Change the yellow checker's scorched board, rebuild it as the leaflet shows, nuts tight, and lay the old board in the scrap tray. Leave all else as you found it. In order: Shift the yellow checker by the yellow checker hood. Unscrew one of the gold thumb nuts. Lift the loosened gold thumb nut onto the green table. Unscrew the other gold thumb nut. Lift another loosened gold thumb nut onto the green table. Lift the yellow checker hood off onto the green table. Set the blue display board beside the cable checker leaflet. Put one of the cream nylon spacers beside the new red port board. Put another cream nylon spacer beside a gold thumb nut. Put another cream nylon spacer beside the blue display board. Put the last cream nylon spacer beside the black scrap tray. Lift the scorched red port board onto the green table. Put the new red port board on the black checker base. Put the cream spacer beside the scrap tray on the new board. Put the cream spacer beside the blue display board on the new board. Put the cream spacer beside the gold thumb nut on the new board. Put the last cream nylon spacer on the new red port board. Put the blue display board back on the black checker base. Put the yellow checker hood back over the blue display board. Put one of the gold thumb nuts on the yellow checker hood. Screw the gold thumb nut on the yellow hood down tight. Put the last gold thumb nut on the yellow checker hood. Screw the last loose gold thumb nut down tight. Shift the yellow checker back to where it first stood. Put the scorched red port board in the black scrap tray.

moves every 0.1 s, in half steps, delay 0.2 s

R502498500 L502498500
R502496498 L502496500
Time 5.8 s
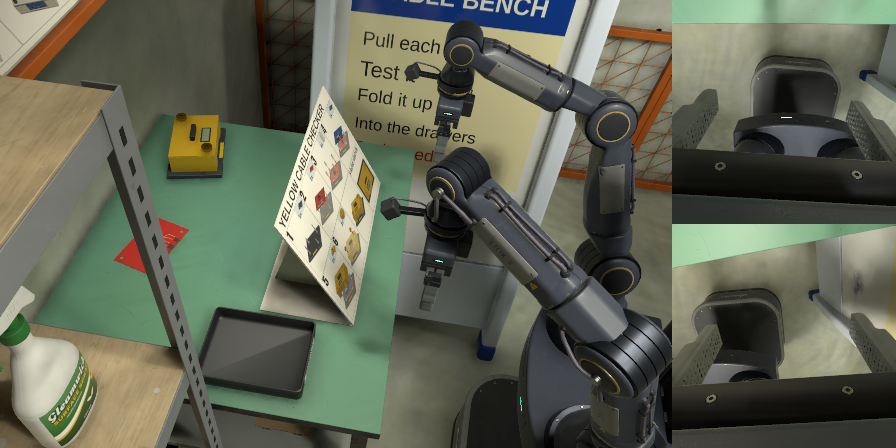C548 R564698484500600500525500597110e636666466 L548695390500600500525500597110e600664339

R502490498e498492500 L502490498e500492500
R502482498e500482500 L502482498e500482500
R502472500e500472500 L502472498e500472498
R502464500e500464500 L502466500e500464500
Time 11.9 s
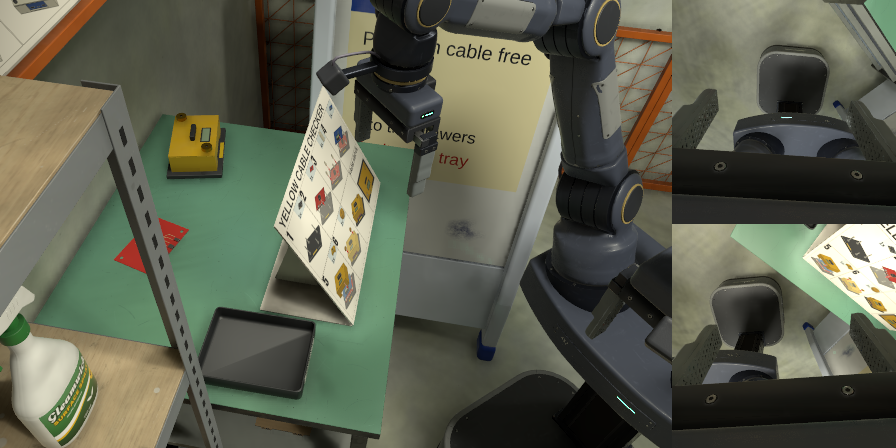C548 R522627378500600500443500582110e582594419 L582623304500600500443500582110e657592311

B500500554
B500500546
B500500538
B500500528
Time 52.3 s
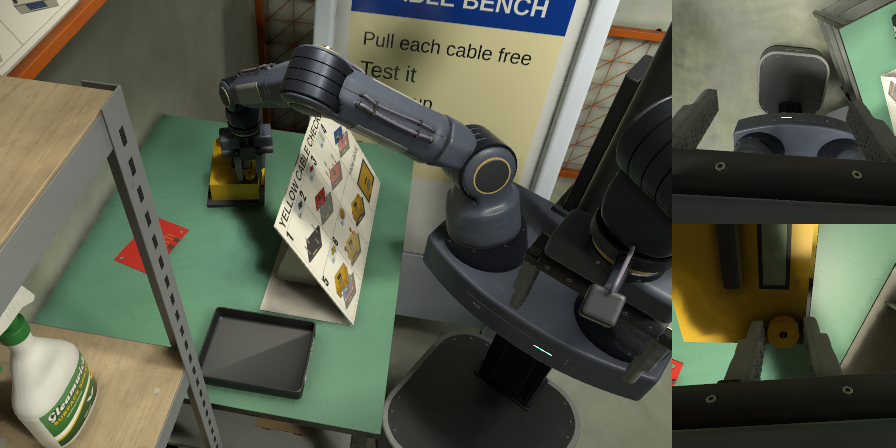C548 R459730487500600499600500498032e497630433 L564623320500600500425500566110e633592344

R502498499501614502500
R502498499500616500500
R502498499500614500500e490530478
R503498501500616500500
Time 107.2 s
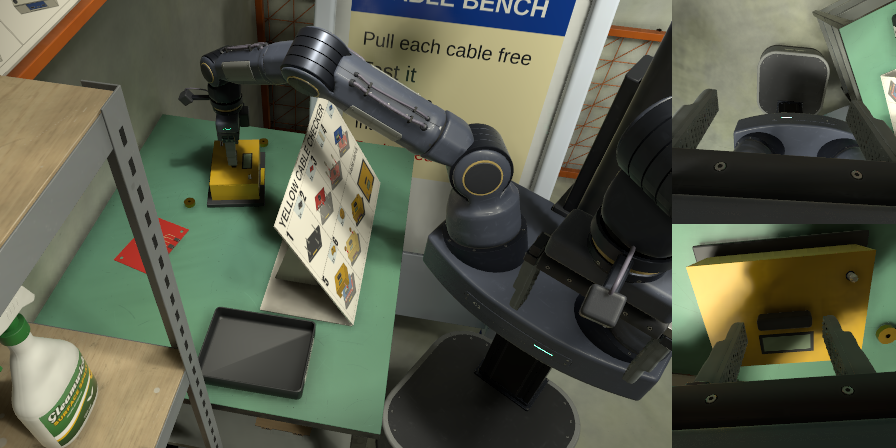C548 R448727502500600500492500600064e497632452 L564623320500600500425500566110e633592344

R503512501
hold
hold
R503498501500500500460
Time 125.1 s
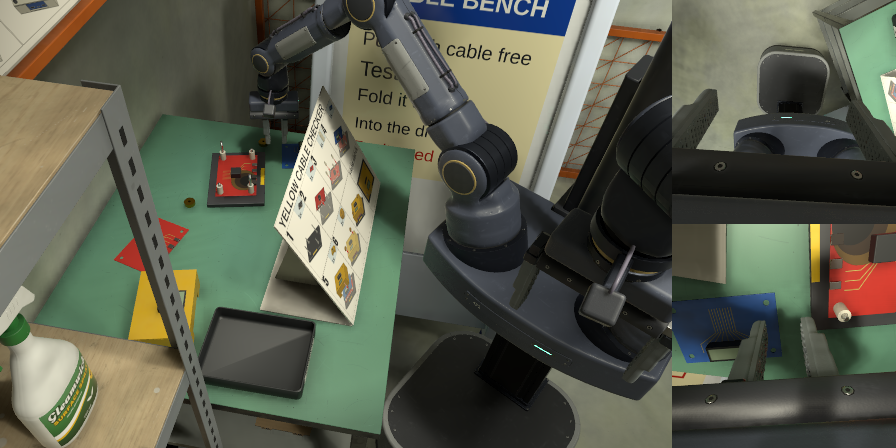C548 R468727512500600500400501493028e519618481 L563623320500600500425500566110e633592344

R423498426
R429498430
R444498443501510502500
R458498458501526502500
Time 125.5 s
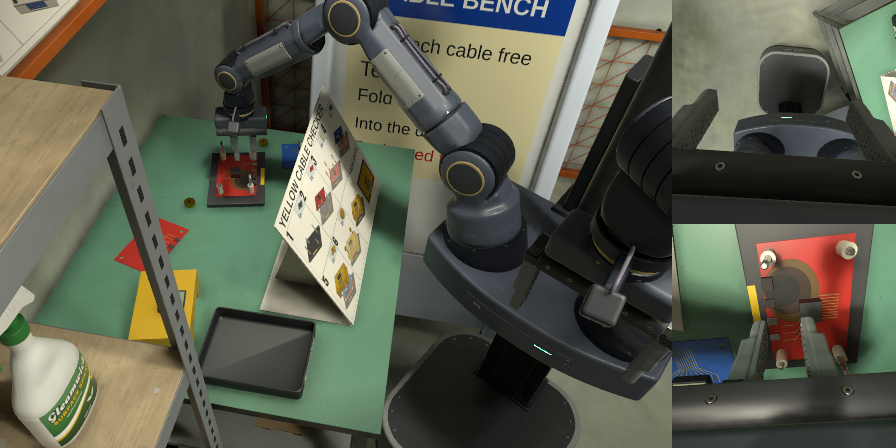C548 R450727495501600500400501493028e511623475 L563623320500600500425500566110e633592344

R475498476498556501500
R482498482498584501500
R489504485500600500500
R490512489501602502500
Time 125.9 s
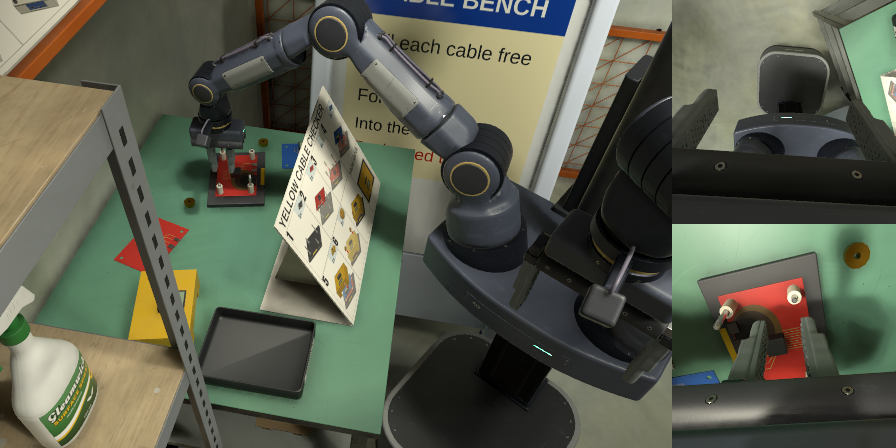C548 R443727488500600500402500522028e506626470 L564623320500600500425500566110e633592344

R496518495501602502500
R499520498500604500500
R502522499500600500500
R502520499500594500500
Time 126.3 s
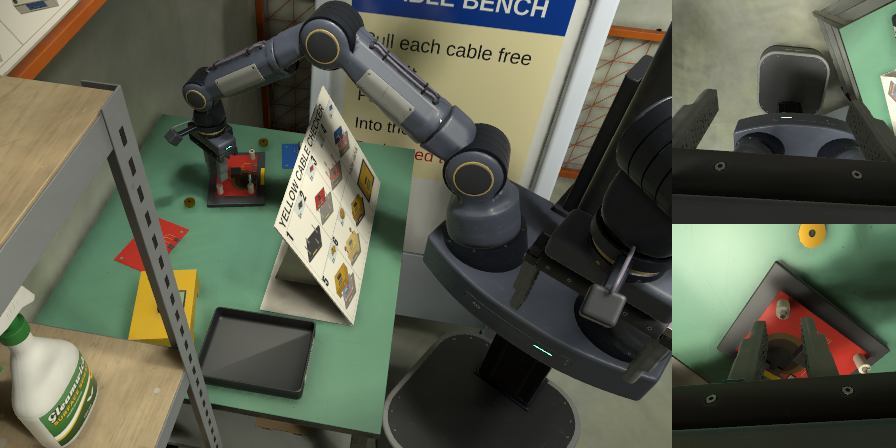C548 R441730486500600500442500581028e503628465 L564623320500600500425500566110e633592344

R502512499500560500500
hold
hold
hold
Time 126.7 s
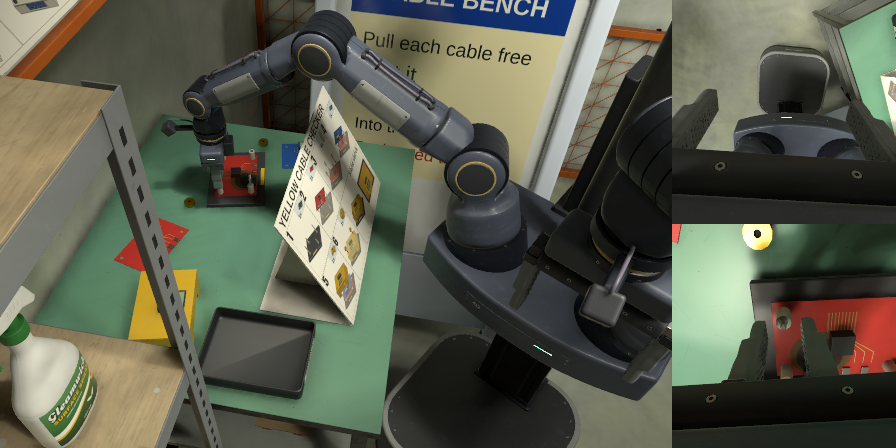C548 R441734486500600500492500600028e501630463 L563623320500600500425500566110e633592344

hold
R504510500
R504524500
R504532500
R503528501501502502500
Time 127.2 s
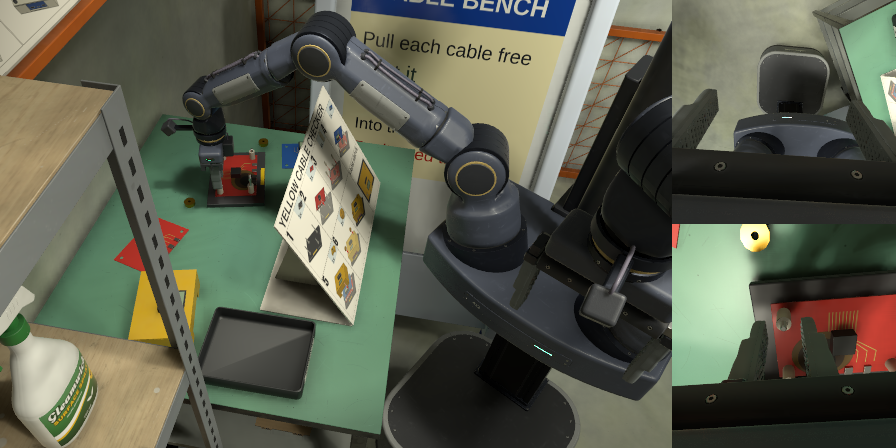C548 R441736486501600500492500600028e500631463 L564623320500600500425500566110e633592344

R503516501
hold
hold
R504496498500498500472
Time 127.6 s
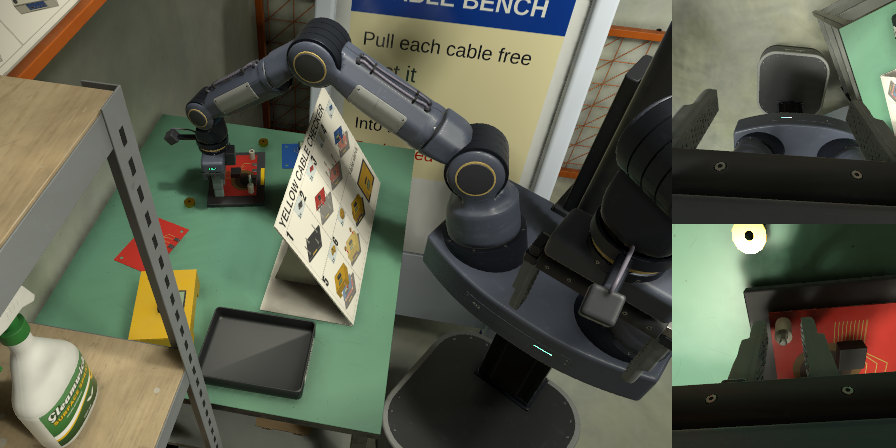C548 R441740486500600500493500600028e499634463 L563623320500600500425500566110e633592344

hold
R502498499500500500500
hold
R503498501
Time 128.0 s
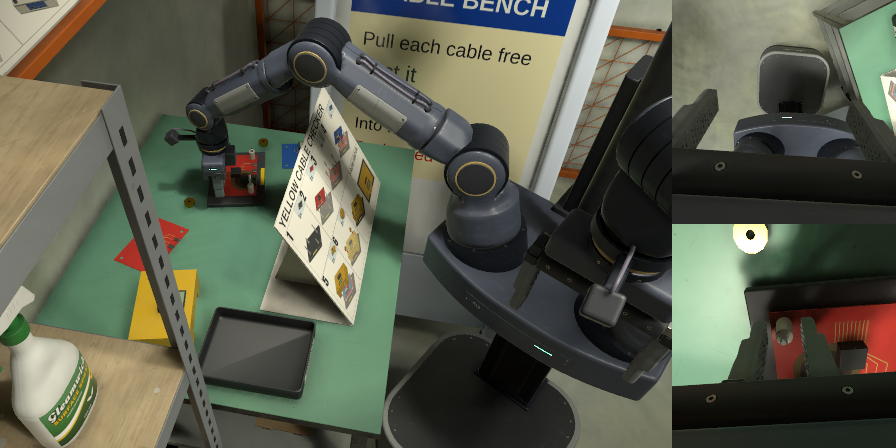C548 R441740486500600500492500600021e499634463 L564623320500600500425500566110e633592344

hold
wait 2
R503484501
R503468501
R502454499
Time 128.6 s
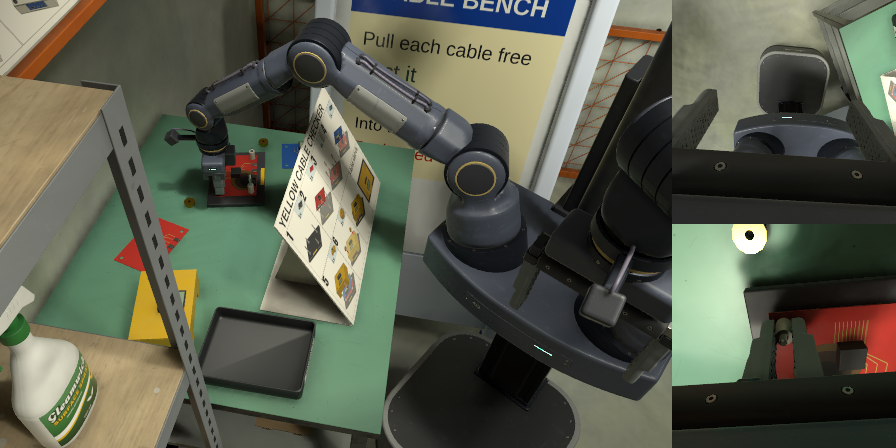C548 R441740486500600500492500600013e499633463 L564623320500600500425500566110e633592344

R501450493
R494454463
R484468428
R477486405
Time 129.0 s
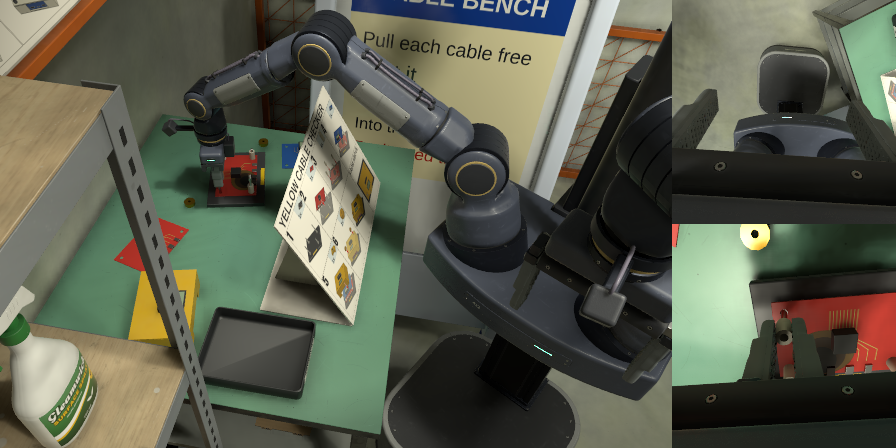C548 R440730483500600500492500600013e502627461 L564623320500600500425500566110e633592344

R475500397
R474506395e485510459
R473510391
R475522397
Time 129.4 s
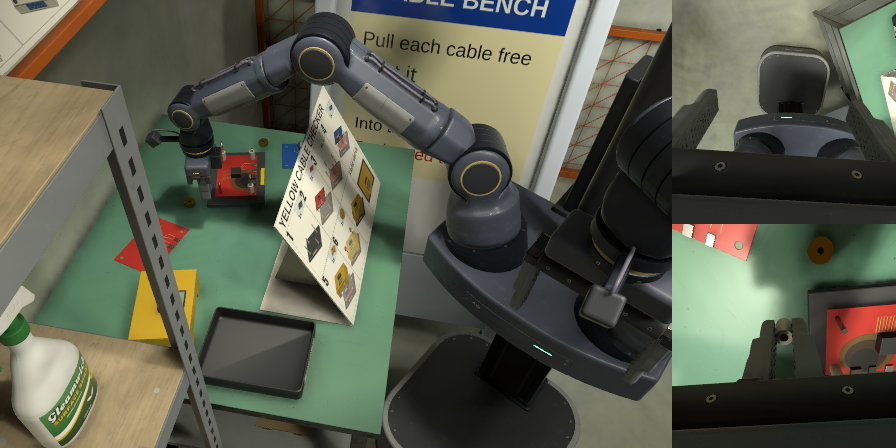C548 R436729465500600500492500600013e499627452 L563623320500600500425500566110e633592344

R478538402
R484558430
R492568460
R498554481
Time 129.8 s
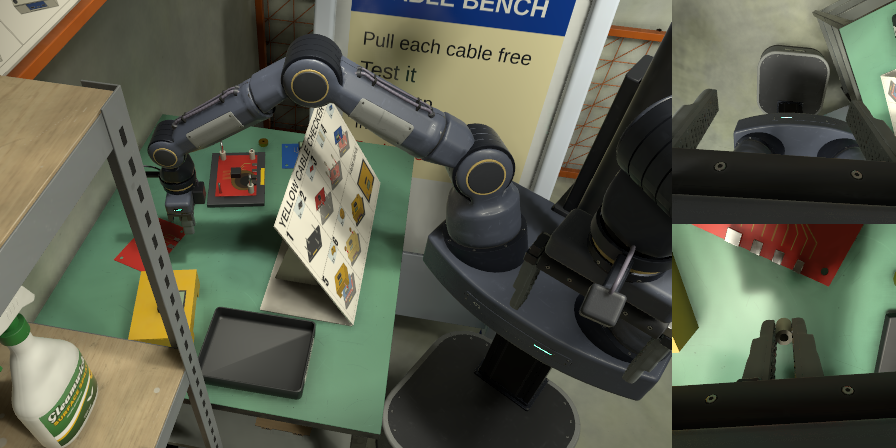C548 R430737443501600501492499600013e494634443 L563623320500600500425500566110e633592344

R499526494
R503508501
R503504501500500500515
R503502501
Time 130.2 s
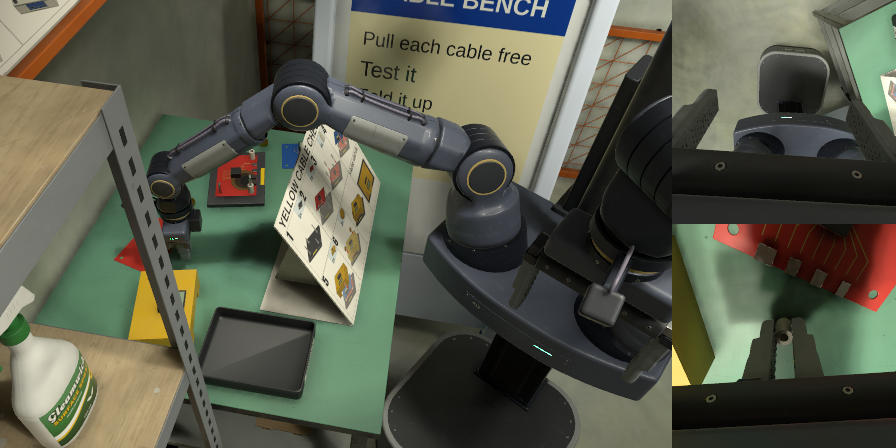C548 R429745441500600500492500600013e492640441 L564623320500600500425500566110e633592344

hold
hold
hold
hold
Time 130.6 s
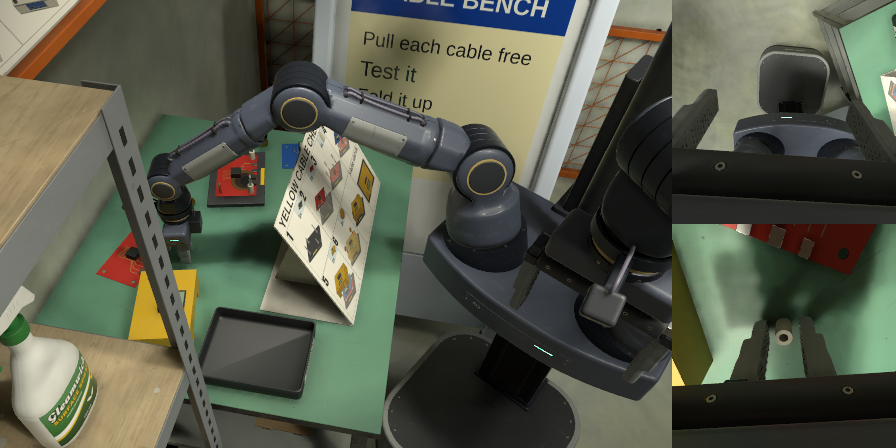C548 R429746441500600500492500600028e492640441 L564623320500600500425500566110e633592344

hold
R503480501
R504458503
R504432514
R507420530
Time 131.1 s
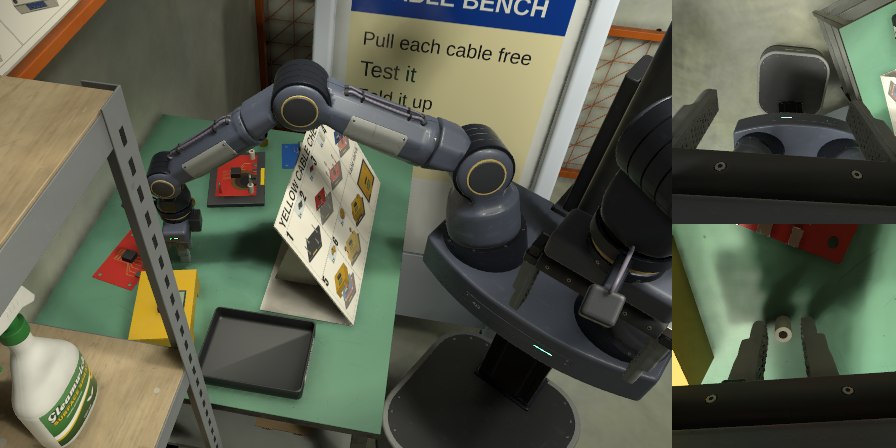C548 R429741441500600500492500600028e493638441 L563623320500600500425500566110e633592344

R510428559
R514448584
R515472597
R515482601
